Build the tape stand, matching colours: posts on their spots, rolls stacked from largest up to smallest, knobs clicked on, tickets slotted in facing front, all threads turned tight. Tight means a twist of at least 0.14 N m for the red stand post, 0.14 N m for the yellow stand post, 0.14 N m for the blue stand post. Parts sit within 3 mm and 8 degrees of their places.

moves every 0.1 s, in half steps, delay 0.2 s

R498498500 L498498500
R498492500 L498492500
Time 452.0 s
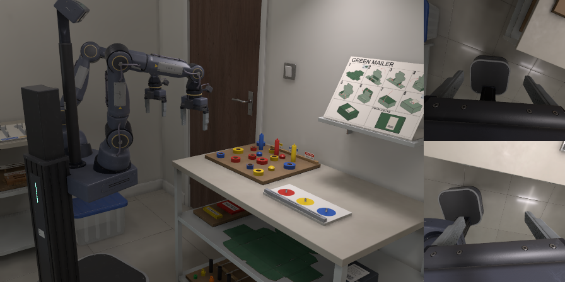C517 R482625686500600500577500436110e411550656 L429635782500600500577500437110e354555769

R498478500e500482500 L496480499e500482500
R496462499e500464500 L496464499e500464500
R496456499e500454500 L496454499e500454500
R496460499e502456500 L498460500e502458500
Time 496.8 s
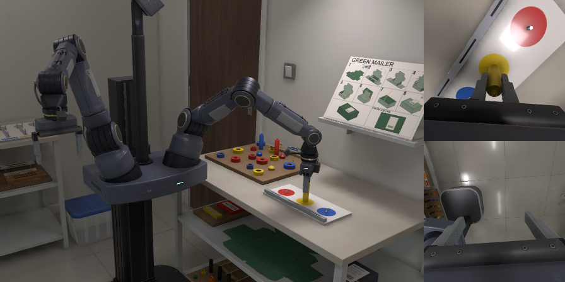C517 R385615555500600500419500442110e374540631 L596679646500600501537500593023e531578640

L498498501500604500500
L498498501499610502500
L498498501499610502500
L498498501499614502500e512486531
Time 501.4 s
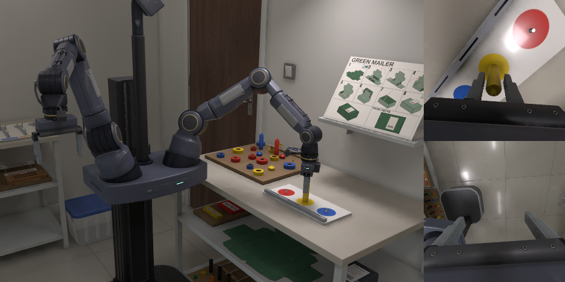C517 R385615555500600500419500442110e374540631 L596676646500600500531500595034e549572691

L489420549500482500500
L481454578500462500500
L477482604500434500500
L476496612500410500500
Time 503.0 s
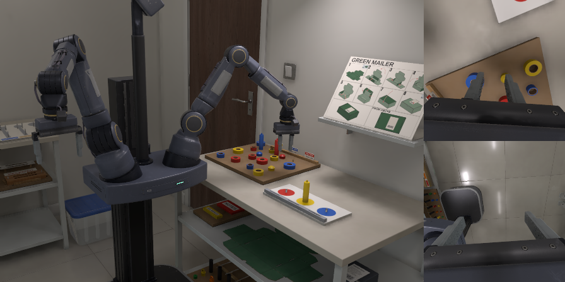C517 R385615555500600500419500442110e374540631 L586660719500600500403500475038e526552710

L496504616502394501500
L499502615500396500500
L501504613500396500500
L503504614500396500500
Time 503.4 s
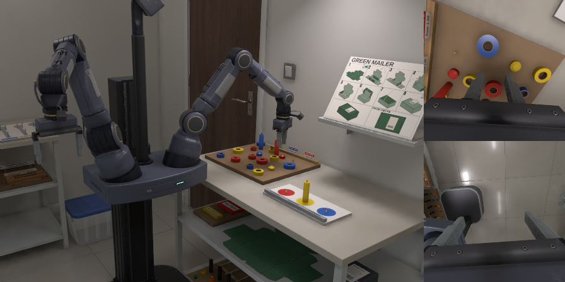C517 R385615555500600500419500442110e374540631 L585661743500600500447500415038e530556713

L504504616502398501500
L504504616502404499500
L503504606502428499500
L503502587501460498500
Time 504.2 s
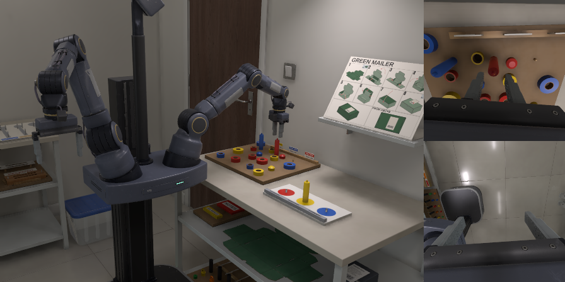C517 R385615555500600500419500442110e374540631 L588663784500600500551500414038e542576727

hold
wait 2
L499496498
hold
hold
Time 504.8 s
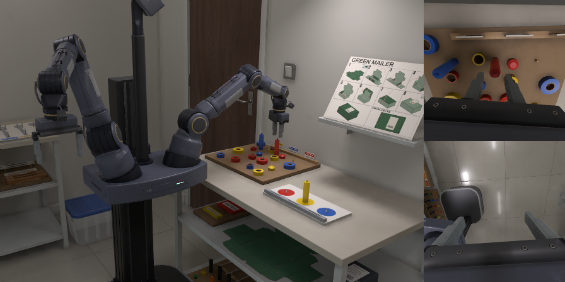C517 R385615555500600500419500442110e374540631 L588663785500600500551500414038e542576728

hold
L498530499
L501562498
L501574498
L500562500500500500481
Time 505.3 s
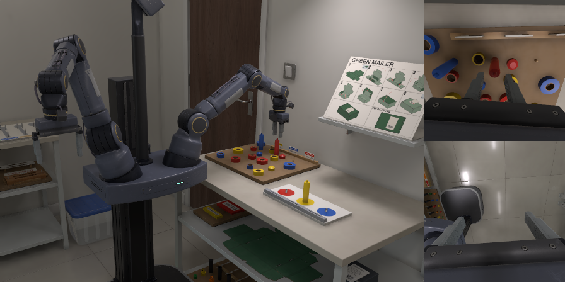C517 R385615555500600500419500442110e374540631 L588664784500600500551500414038e543577728

L498536499
L498512499
hold
hold
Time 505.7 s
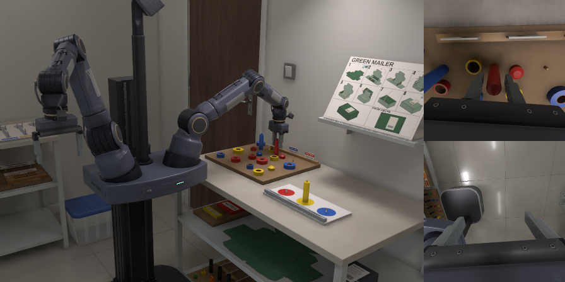C517 R385615555500600500419500442110e374540631 L588677784500600500551500414038e546583730

hold
L498492499
L497468497500500500494
L498442493
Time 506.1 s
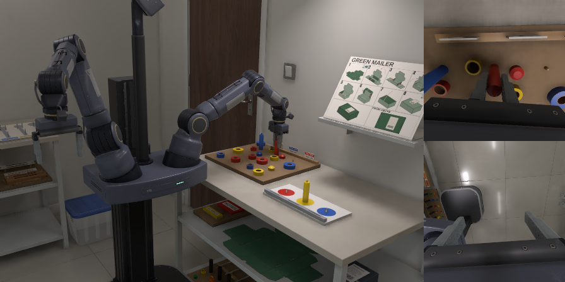C517 R385615555500600500419500442110e374540631 L588677784500600500551500414023e546583730

L497434476501496498500
L497442455500490500500
L496466424500470500500
L494488396500446500500
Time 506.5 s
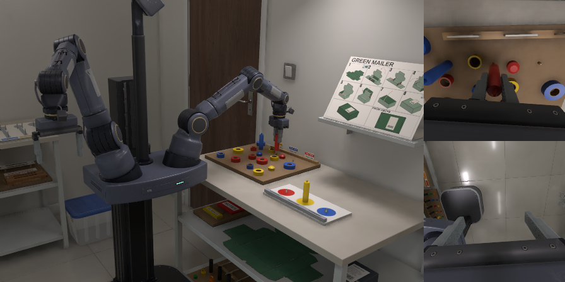C517 R385615555500600500419500442110e374540631 L588668782500600500552500414023e543577727

L492504376500428500500
L492508374500420500500
L492508374500418500500
L491510370500416500500
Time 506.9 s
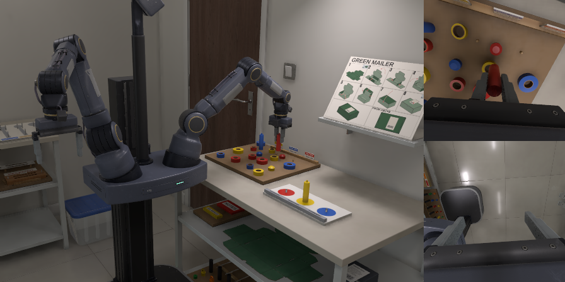C517 R385615555500600500419500442110e374540631 L587665763500600500577500436023e540566714

L491510372500414500500
L493510372500414500500
L493510372500416500500
L493510372498416499500
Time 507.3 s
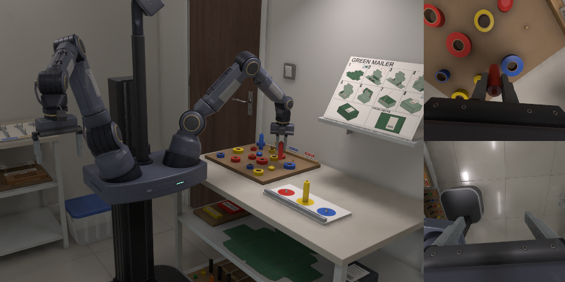C517 R385615555500600500419500442110e374540631 L585667736500600501600500491023e537559700

L493510372498416499500
L491510372500416500500
L492510370500416500500e485504404
L493508372500416500500e483510399
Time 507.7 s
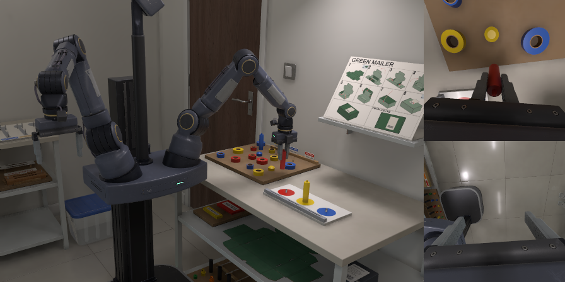C517 R385615555500600500419500442110e374540631 L583670710500600500587500549023e534556686

L492510376500420500500e478516401
L493510379500428500500e474520406
L494508404500452500500e477516430
L497504428499476498500
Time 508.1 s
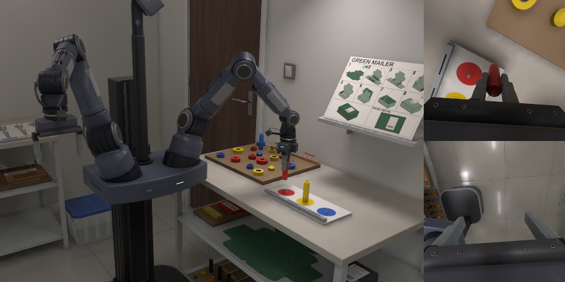C517 R385615555500600500419500442110e374540631 L582672684499600500545500589023e530558666

L497502463498492499500
hold
hold
L499498504500500500500
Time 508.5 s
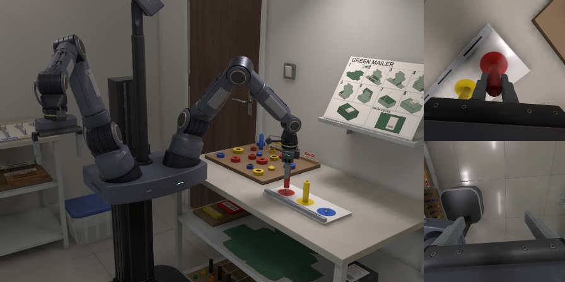C517 R385615555500600500419500442110e374540631 L581673668500600500524500597023e526560655

L499500502
L499502502
L501506504
L501510504
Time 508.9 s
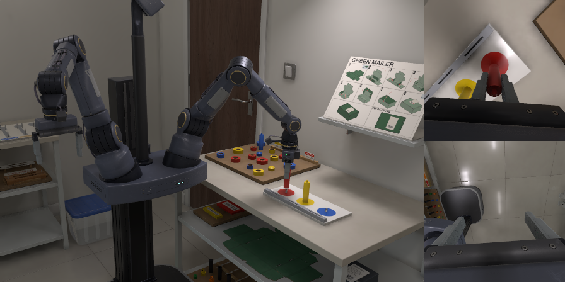C517 R385615555500600500419500442110e374540631 L581673668500600500524500597023e526560655

L501516504
L499518502
L499516502
L498508501
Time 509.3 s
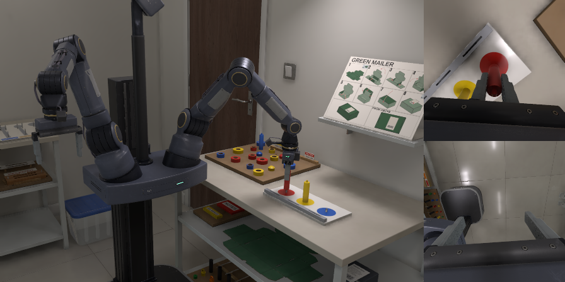C517 R385615555500600500419500442110e374540631 L581676668499600500524500597023e528562655

L499502502
hold
hold
L499502502501546498500
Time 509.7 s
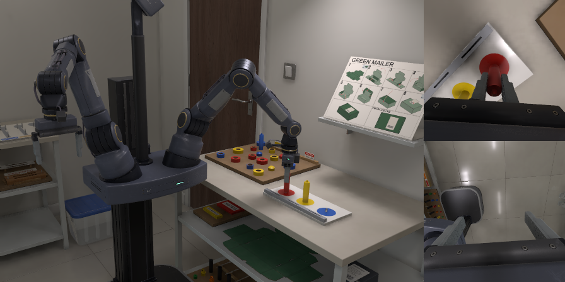C517 R385615555500600500419500442110e374540631 L581678668499600500524500597023e529563655

L498502501501592498500
L498502501500616500500
L498502501500620500500
L498502501500622500500
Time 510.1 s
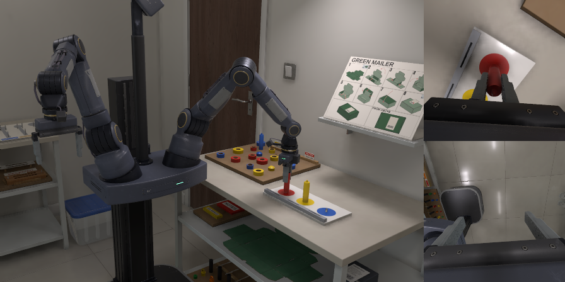C517 R385615555500600500419500442110e374540631 L581678668500600500559500581023e529561658

L498502499500620500500
L498502499500618500500
L496502499500618500500
L496502501499618502500
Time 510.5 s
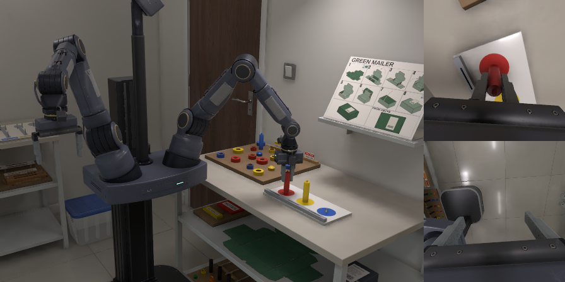C517 R385615555500600500419500442110e374540631 L581678668500600501600500508023e531559667

L496502501499620502500
L496502501499620502500
L496502501499622502500
L494502500499618502500
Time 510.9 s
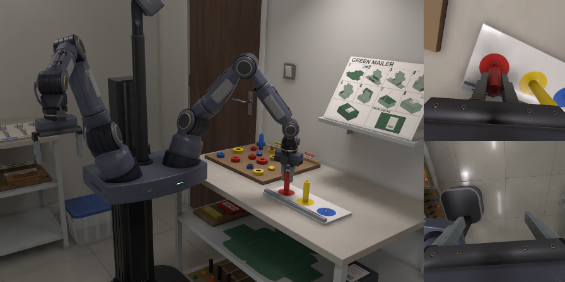C517 R385615555500600500419500442110e374540631 L581678668501600500573500432023e533558676

L493502502499620502500
L493502502501620502500
L495502503501622502500
L495502503501620502500
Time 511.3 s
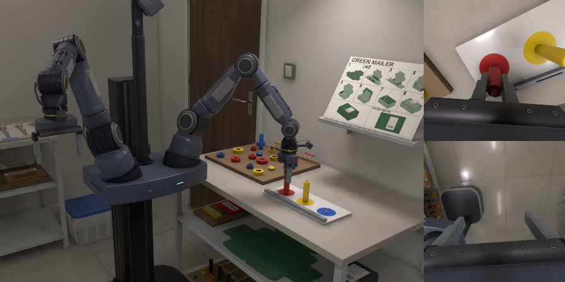C517 R385615555500600500419500442110e374540631 L581678668501600500499500400023e535558683

L494502505501618502500
L494502505502620501500
L494502505502618501500
L496502505502618501500
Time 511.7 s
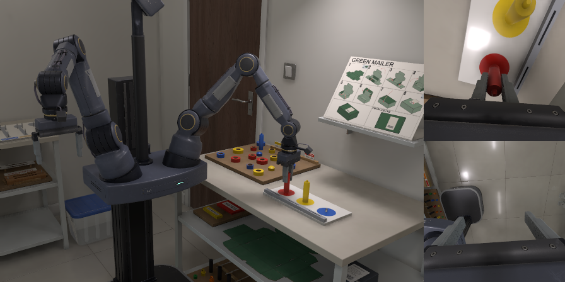C517 R385615555500600500419500442110e374540631 L581678668501600499424500435023e537558690

L496502505502620501500
L496502505502618501500
L498502506502620501500
L498502506502620501500
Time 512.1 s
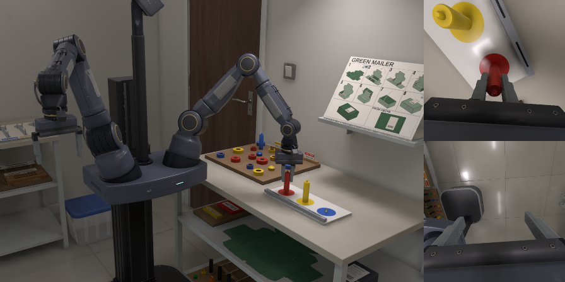C517 R385615555500600500419500442110e374540631 L581678668500600499402500522023e539560697

L499502504502620499500
L499502504502620499500
L499502504502620499500
L499502504501622498500
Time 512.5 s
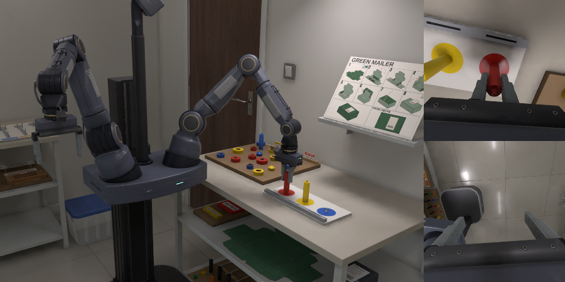C517 R385615555500600500419500442110e374540631 L581678668500600499442500581023e540562700

L499502504500610500500
L499502502501572498500
L499502502501530498500
hold
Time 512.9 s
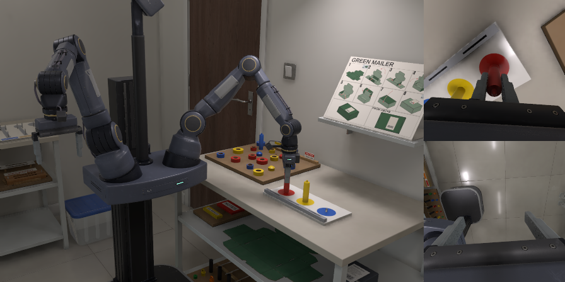C517 R385615555500600500419500442110e374540631 L581678668499600500517500599023e541564705

hold
L499498502500500500500
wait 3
L500498500500500500511
hold
hold
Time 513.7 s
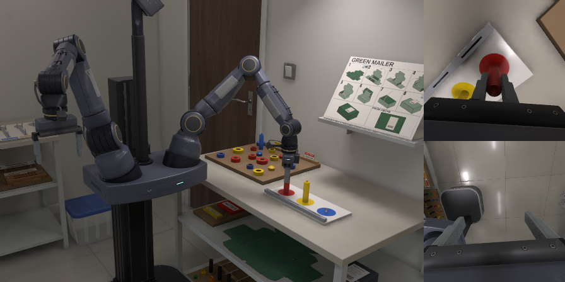C517 R385615555500600500419500442110e374540631 L581678668499600500523500597023e541564706

hold
L498500501500498500500
L498500501500464500500
L498502501500418500500
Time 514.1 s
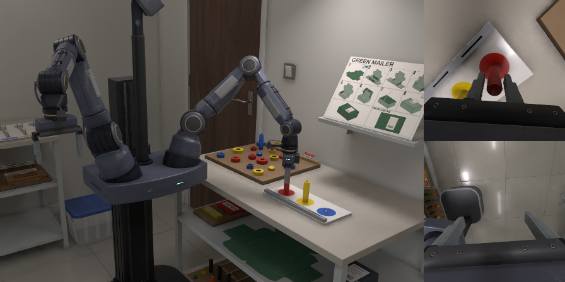C517 R385615555500600500419500442110e374540631 L581678668499600500523500597034e541564706

L498500499501390498500
L499500502501382498500
L499498502500382500500
L499498502500380500500
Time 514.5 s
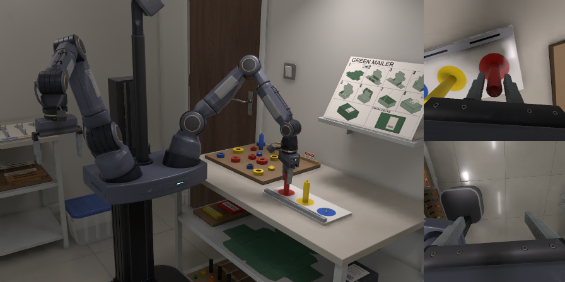C517 R385615555500600500419500442110e374540631 L581679668500600500467500594034e540563703

L498498501500382500500
L498498501500382500500
L498498501500382500500
L500498500500382500500
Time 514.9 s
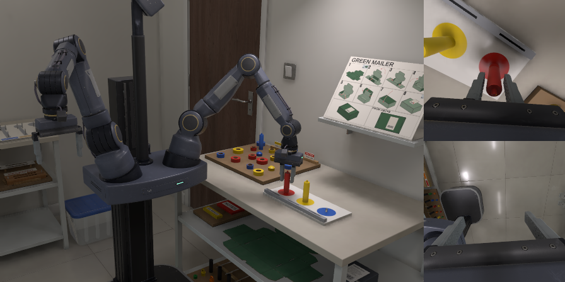C517 R385615555500600500419500442110e374540631 L581679668500600500407500538034e539561698

L499500502500384500500
L498500501500380500500
L498498501500382500500
L498498501500384500500
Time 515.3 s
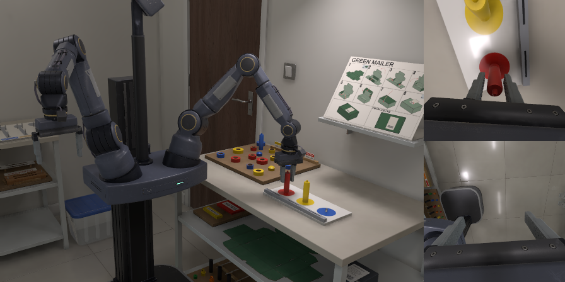C517 R385615555500600500419500442110e374540631 L581679668500600500410500456034e538559692

L499498502500384500500
L498498501500384500500
L498498501500382500500
L498500501500382500500
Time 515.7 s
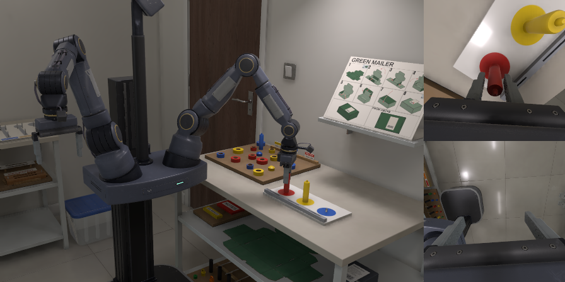C517 R385615555500600500419500442110e374540631 L581678668500600499472499404034e536558686

L498500501500382500500
L498498501500384500500
L498498501500380500500
L498498501502382501500
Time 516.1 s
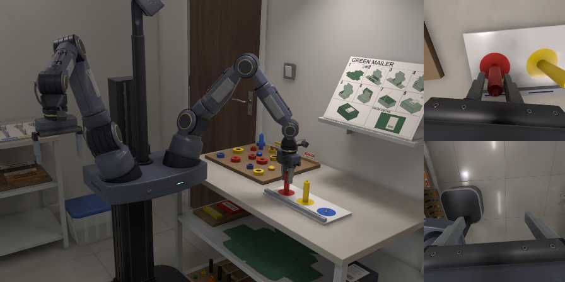C517 R385615555500600500419500442110e374540631 L581679668500600500552500415034e535558679

L498498499500382500500
L498500499501384498500
L499500502501382498500
L498498501500384500500
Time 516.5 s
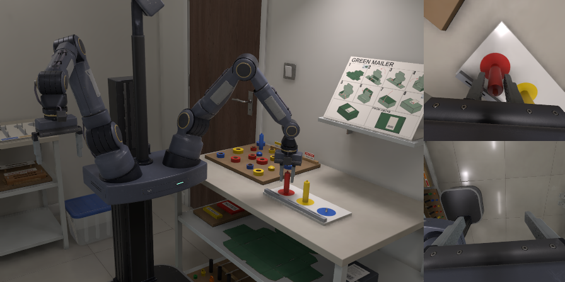C517 R385615555500600500419500442110e374540631 L581678668500600500599500483034e533558671

L499498502500384500500
L498498501500382500500
L500500500500382500500
L498500499500386500500e492518458
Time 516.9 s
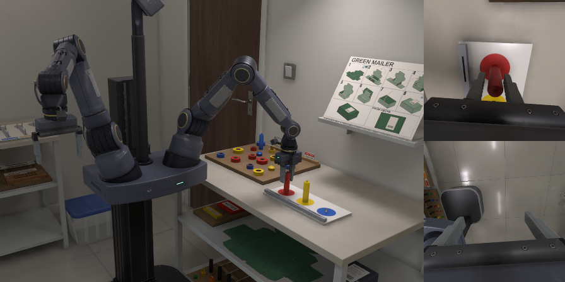C517 R385615555500600500419500442110e374540631 L581678668500600500579500561034e530560662

L500500500501420498500
L499498502501466498500
hold
L499498504500500500485
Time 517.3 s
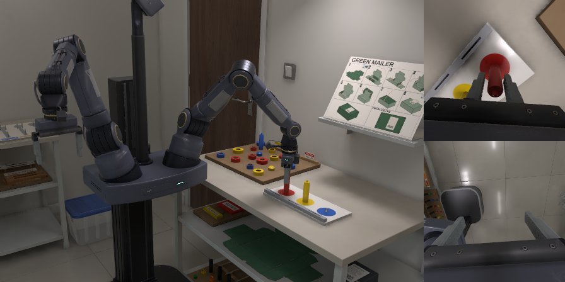C517 R385615555500600500419500442110e374540631 L581679668500600500524500597034e528563654

hold
hold
hold
hold
hold
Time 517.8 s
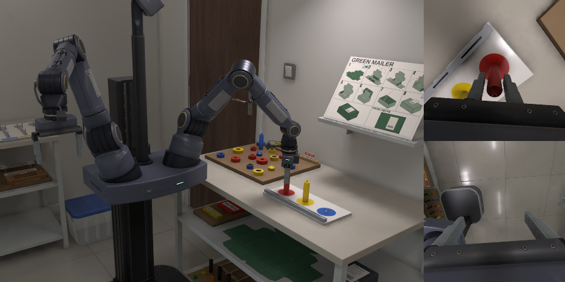C517 R385615555500600500419500442110e374540631 L581678668500600500523500597025e528563653

L498500499500504500500
L498500499500538500494
L498500499499582502500
L498500501499610502500
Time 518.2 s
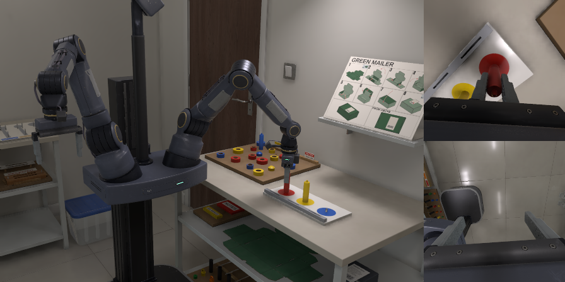C517 R385615555500600500419500442110e374540631 L581678668500600500526500596023e528563653

L498500499500618500500
L498500499500620500500
L498500499499620502500
L496500499499618502500
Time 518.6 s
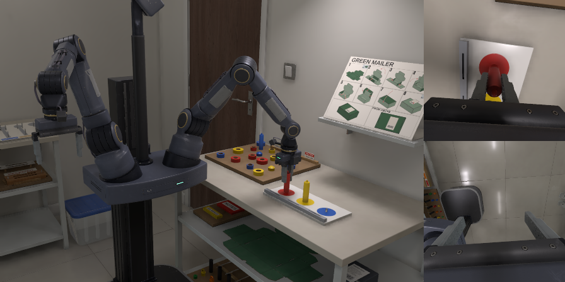C517 R385615555500600500419500442110e374540631 L581678668500600500586500552023e530560661

L496500499500618500500
L496500501499618502500
L496500501499618502500
L496500501500620500500
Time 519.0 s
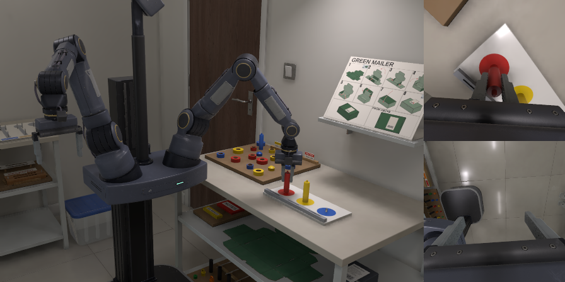C517 R385615555500600500419500442110e374540631 L581678668501600500596499472023e532558670

L494500500499618502500
L494500500502620501500
L494500500502618501500
L493500502501618502500
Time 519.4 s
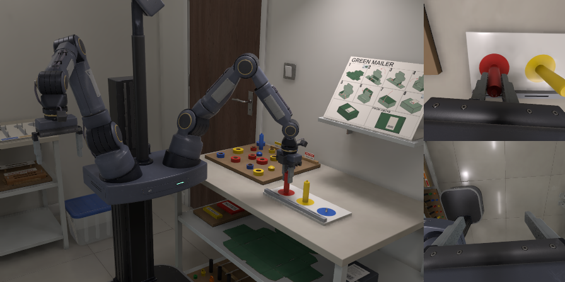C517 R385615555500600500419500442110e374540631 L581678668501600500543499409023e534558678

L493500502501620502500
L495500503501620502500
L494500505502618501500
L494500505502620501500
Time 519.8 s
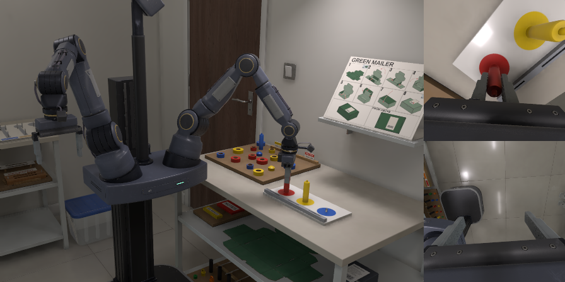C517 R385615555500600500419500442110e374540631 L581678668501600499462500408023e536558685

L494500505502618501500
L496500505502618501500
L496500505502618501500
L496500505502616501500
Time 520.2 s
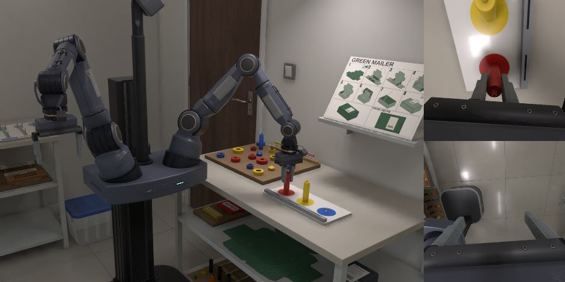C517 R385615555500600500419500442110e374540631 L581679668500600499405500468023e538559692

L498500506502618501500
L498500506502618501500
L499500504502620501500
L499500504501618498500
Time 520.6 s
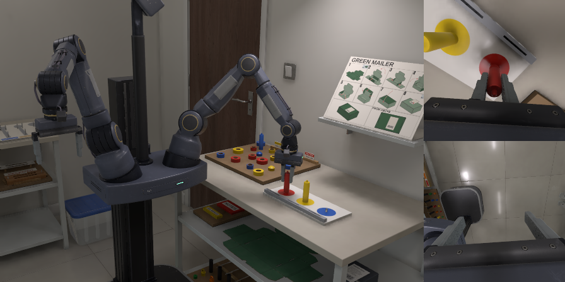C517 R385615555500600500419500442110e374540631 L581679668500600499412500548023e539561697

L499500504501618498500
L501500504500620500500
L501500504500614500500
L499500502501582498500
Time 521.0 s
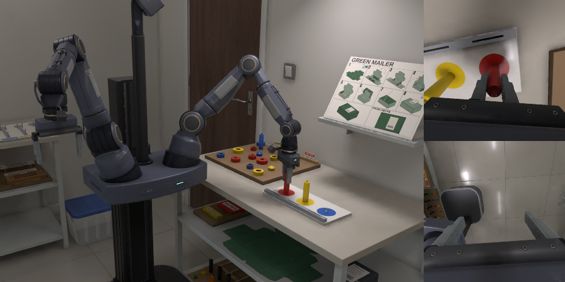C517 R385615555500600500419500442110e374540631 L580679668499600500487500599023e541563704

L499500502501536498500
hold
hold
L499500502500500500511
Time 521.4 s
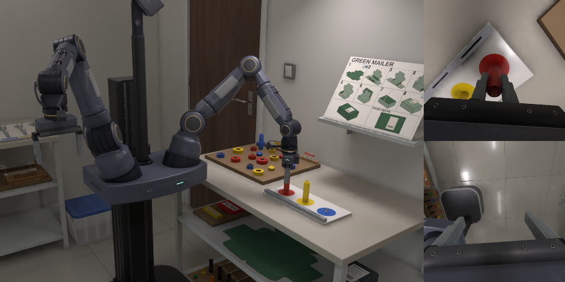C517 R385615555500600500419500442110e374540631 L580679668499600500523500597023e541564706

hold
hold
hold
L500498500501498498500
L500498500501462498500
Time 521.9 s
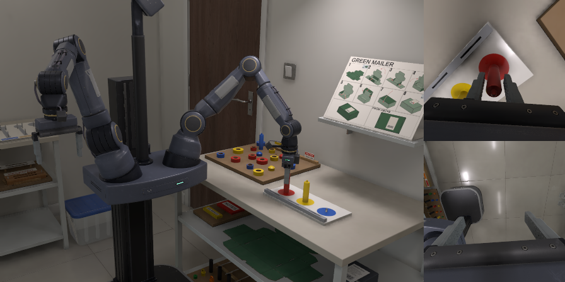C517 R385615555500600500419500442110e374540631 L581679668499600500523500597034e541564706

L500500500500418500500
L499500502500390500500
L498498501500384500500
L498498501500380500500
